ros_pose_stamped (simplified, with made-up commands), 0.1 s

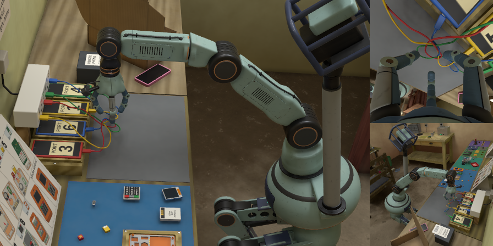R 613 18 91, -4 2 -100, 14 -99 -3, 55, tips 0 -36 147, 31 18 147, -31 18 147. Base. Camera 556 1529 1227, -9 -79 -61, -99 5 9
pose: {position: {x: 0.6135, y: 0.0176, z: 0.0910}, orientation: {x: -0.997, y: -0.072, z: 0.021, w: 0.012}}
gripper: {position: 0.0555}
thumb: {thumb_x: 0.0000, thumb_y: -0.0358, thumb_z: 0.1470}
index: {index_x: 0.0311, index_y: 0.0180, index_z: 0.1467}
middle: {middle_x: -0.0308, middle_y: 0.0176, middle_z: 0.1469}
base: {forward: 0.0000, left: 0.0000, turn_left: 0.000}

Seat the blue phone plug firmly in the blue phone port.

pose: {position: {x: 0.6145, y: 0.0175, z: 0.0880}, orientation: {x: -0.997, y: -0.073, z: 0.021, w: 0.013}}
thumb: {thumb_x: 0.0000, thumb_y: -0.0359, thumb_z: 0.1470}
index: {index_x: 0.0312, index_y: 0.0179, index_z: 0.1467}
middle: {middle_x: -0.0308, middle_y: 0.0176, middle_z: 0.1468}
base: {forward: -0.0001, left: 0.0000, turn_left: 0.000}
